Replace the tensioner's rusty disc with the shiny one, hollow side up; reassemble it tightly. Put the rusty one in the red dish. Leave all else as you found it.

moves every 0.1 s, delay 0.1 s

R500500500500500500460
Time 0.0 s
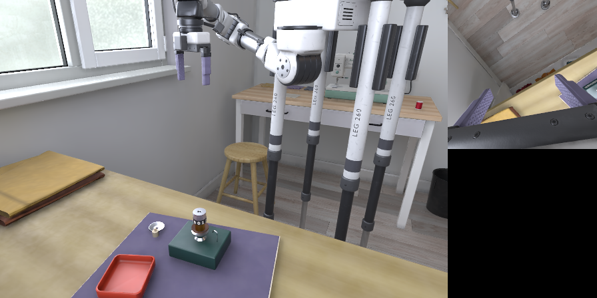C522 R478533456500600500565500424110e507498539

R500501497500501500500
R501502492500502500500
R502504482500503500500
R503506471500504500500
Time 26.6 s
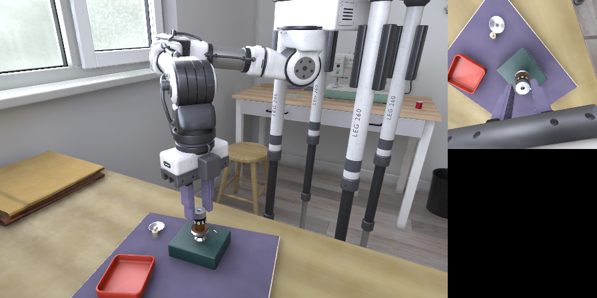C522 R489576358500600500580500560030e467511447

R500500500501559500500e501493499
R500500500501559500500
R500500500501559500500e502490498
R500501500501559500500
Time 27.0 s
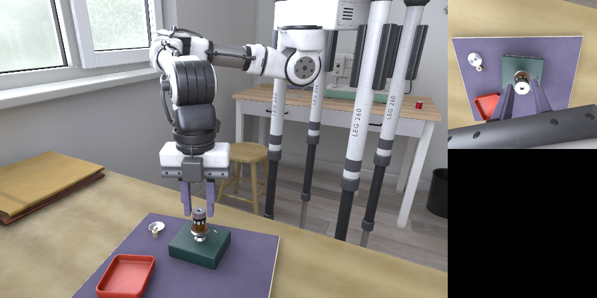C522 R489576358500600500598500482030e467509447

R500499500500559500500
R500499500500559501500e502491499
R500500500501560500500
R500500500501560500500e502490500
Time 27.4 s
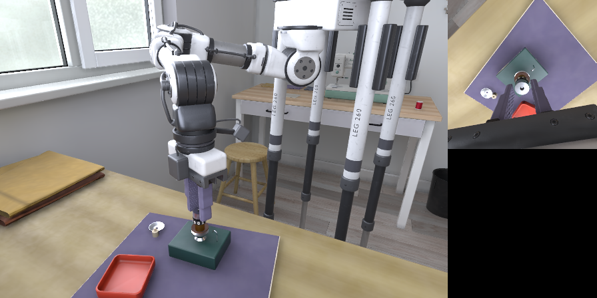C522 R489576358500600500553500415030e468506447

R500500500500559500500
R500500500500559501500e503488499
R500501500501559500500
R500500500501558500500e503489499
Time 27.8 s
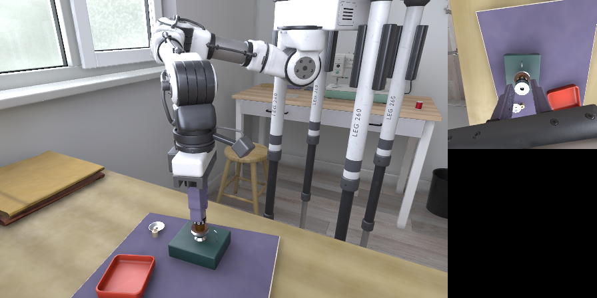C522 R489576358500600500472500404030e469502446

R500500500500552500500
R500500500500543500500e503490499
R501500500500525500500
R500500500500510500500
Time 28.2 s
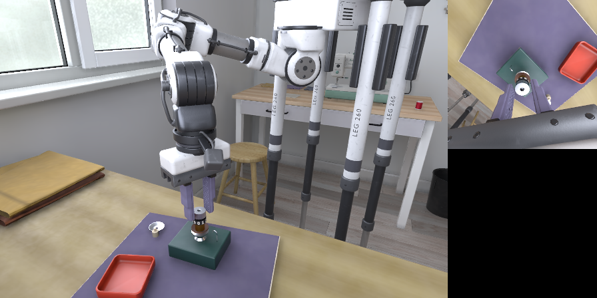C522 R489576358500600500415500447030e470498446

R500500500
R499500500500500500486
hold
R500500500
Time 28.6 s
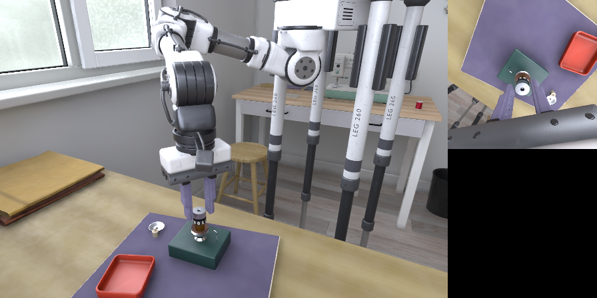C522 R489576358500600500411500455030e470497446

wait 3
R500500500500500500492
hold
hold
R500500500500484500500
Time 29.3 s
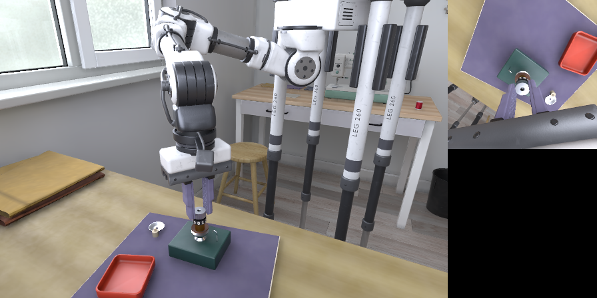C522 R489576358500600500411500455022e470498445

R500500500500467500500
R500500500500453500500e497509502
R500500500499446500500
R500500500499442500500e498507501
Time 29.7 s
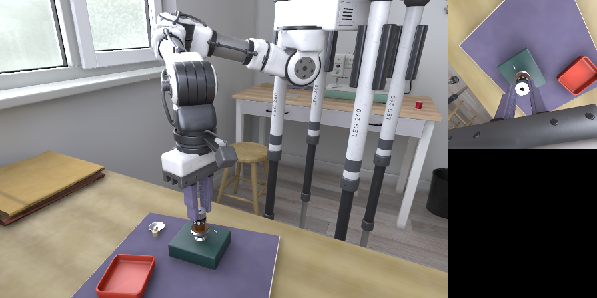C522 R489576358500600500442500418022e469500446

R500500500499441499500
R500499500499440499500e498508501
R500499500499440499500
R500499500499441500500e498509501
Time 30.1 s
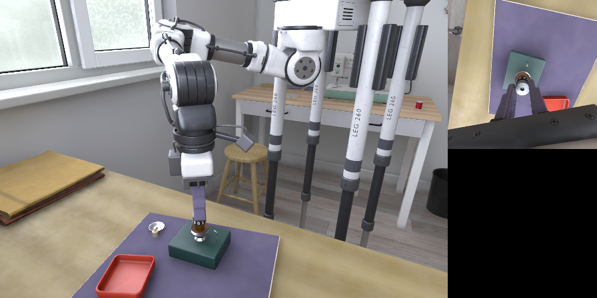C522 R489576358500600501522501402022e468504446

R500499499499441499500
R500499499499441499500e498508502
R500499499498441499500
R500499499498441499500e498506504
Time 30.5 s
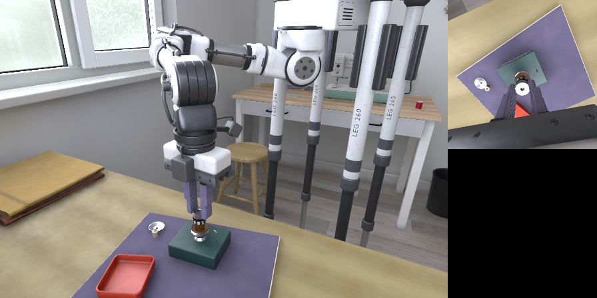C522 R489576359499600501587501450022e468508446

R500499499499441499500
R500499499499441499500e499505501
R500499499499440499500
R500499499499440499500e499505502
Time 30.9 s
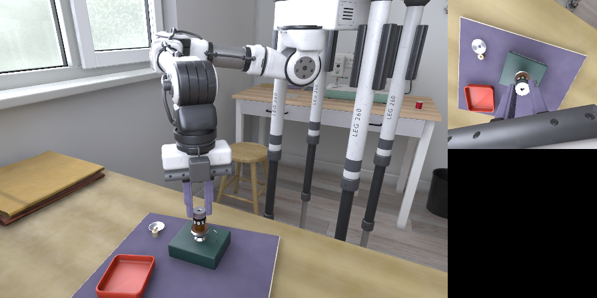C522 R489576359499600500595501531022e467511447

R500499499500441499500
R500499499500441499500e500503499
R500499499499441499500
R500499500499441499500e500504499
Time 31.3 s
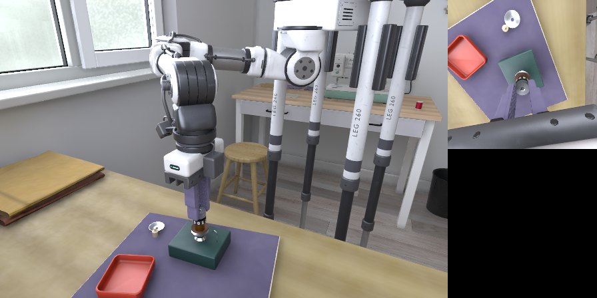C522 R489576358500600500541500591022e467513447

R500499500500441500500
R500499500499441500500e500502499
R500499500499440499500
R500498500499440500500e500502499
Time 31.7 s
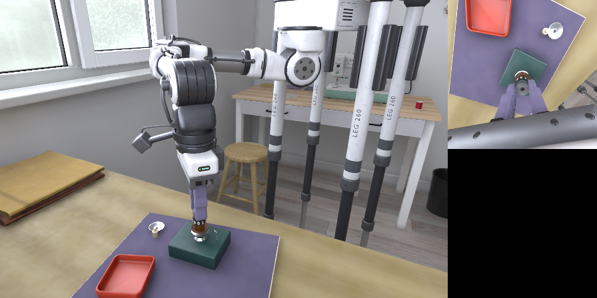C522 R489576358500600500460500592022e467515447

R500497500499441500500
R500497500499441499500e500501500
R500496500499442499500
R500497500499448499500
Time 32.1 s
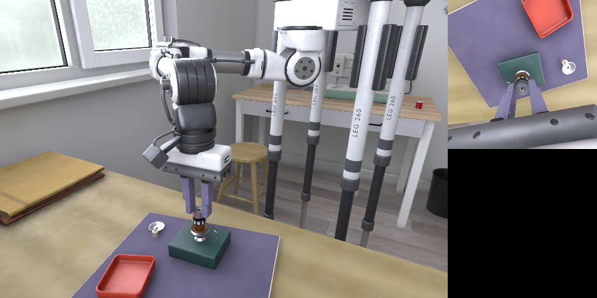C522 R489575358500600500405500532022e467516447

R500499500500457500500e500503499
R500500500500474500500
hold
hold
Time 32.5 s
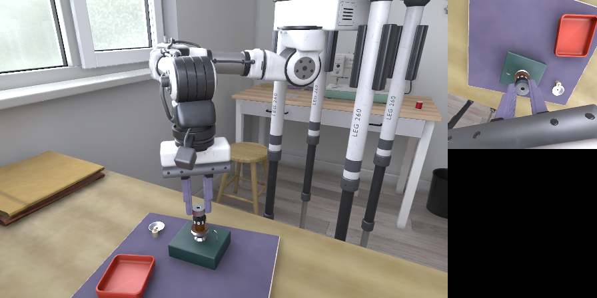C522 R489575358500600500402500482022e466517447

hold
R501496500500500500504
R501492500500501500500
R505490498500507500500
R510492495500515500500e502492494
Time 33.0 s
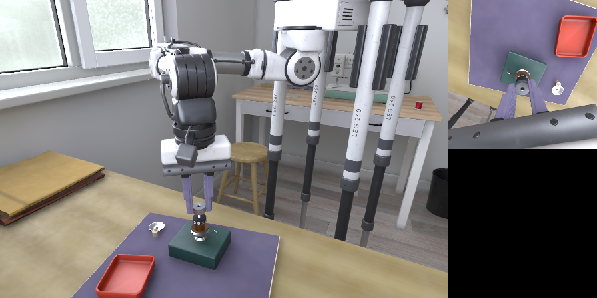C522 R489573358500600500402500482022e466517447

R519496491500525500500e504491487
R526501488501532500500
R532510485501535500500
R533519484500536500500
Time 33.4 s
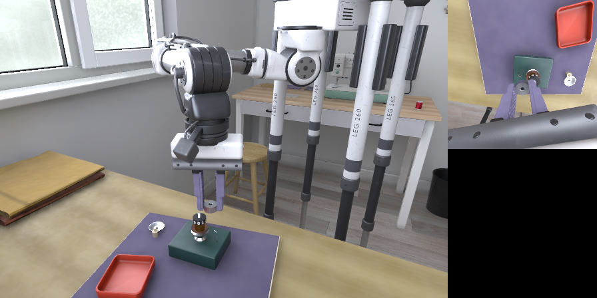C522 R496571355500600500401500514022e468514442

R529528486500537500500e507510478
R523533489500537500500
R515536492500537500500
R510534495500535500500
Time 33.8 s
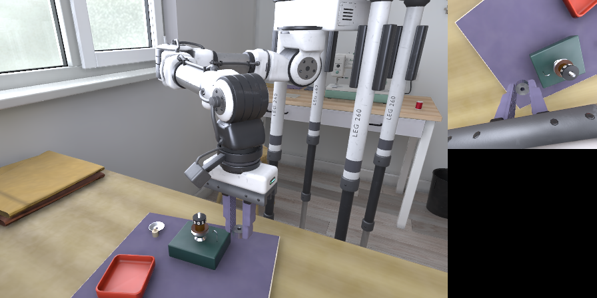C522 R507582349500600500420500561022e471518433

R505527498500529500500e502511495
R502520499500522500500e502508496
R500514500500512500500
R500509500
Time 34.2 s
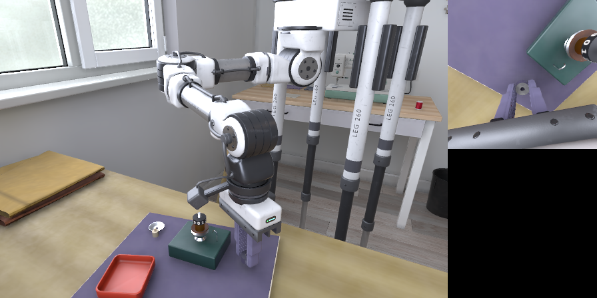C522 R510593348500600500452500588022e472524430

R500504500
R500501500
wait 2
R500501500500500500517
hold
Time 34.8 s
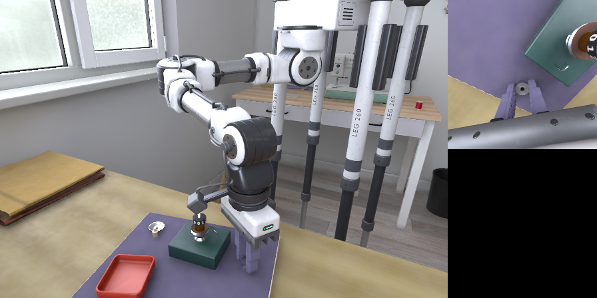C522 R510596348500600500455500589022e472525430

hold
hold
hold
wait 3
R500494500
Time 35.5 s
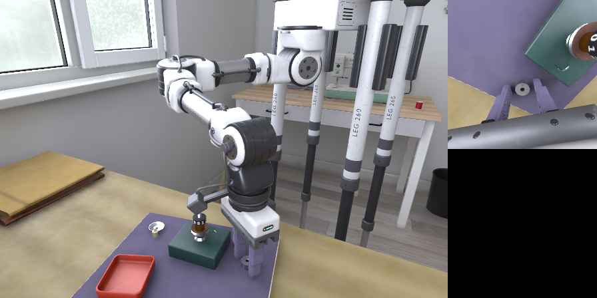C522 R510596348500600500455500589039e472525430

R500486500
R498476501
R495468502
R488461506e496477511
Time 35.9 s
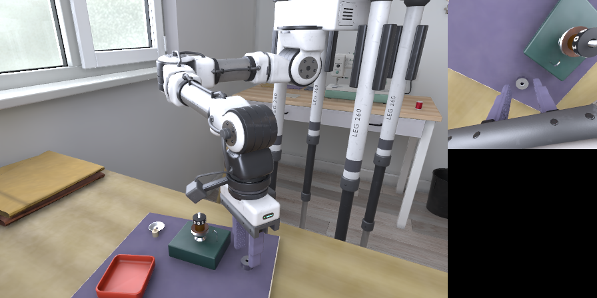C522 R510589348500600500455500589039e471523430

R480459510
R469465515
R464475518
R464487517e493494525
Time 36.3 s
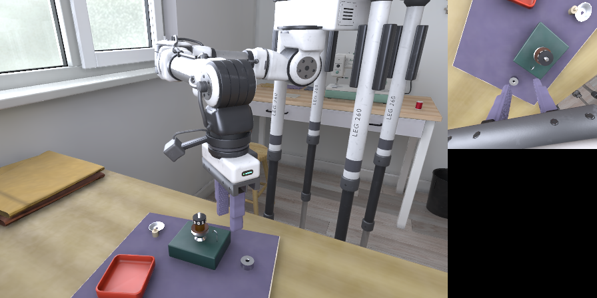C522 R500574353500600500455500589039e469515437

R470497514e495495520
R479504509e497499513
R488506505e498503507
hold
